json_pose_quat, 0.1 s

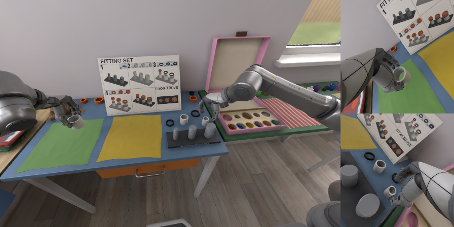R 563 -256 823, 0 0 -100, 91 42 0, 55, tips 13 15 134, 25 86 135, 6 87 135, -11 43 71. L 560 336 877, 0 0 -100, -100 0 0, 41, tips 14 -21 134, 26 -79 135, 7 -77 135, -11 -47 60. Base. Head -8 42. Camera 137 -12 1244, 73 -10 -67, -14 -99 0
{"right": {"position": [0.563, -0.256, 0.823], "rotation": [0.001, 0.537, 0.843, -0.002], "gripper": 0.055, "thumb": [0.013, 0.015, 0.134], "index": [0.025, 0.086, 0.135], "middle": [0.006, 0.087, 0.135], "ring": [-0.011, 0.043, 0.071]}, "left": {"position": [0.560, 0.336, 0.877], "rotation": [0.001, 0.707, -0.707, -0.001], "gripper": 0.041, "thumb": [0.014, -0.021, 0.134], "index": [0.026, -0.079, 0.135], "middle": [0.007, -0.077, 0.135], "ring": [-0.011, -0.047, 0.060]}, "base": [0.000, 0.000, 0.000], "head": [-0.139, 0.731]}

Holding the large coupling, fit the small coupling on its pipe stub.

{"right": {"position": [0.563, -0.255, 0.821], "gripper": 0.056, "thumb": [0.013, 0.014, 0.134], "ring": [-0.011, 0.044, 0.072]}, "left": {"rotation": [0.002, 0.707, -0.707, -0.001], "gripper": 0.026, "thumb": [0.011, -0.043, 0.129], "index": [0.024, -0.066, 0.132], "middle": [0.007, -0.068, 0.133]}, "head": [-0.136, 0.730]}
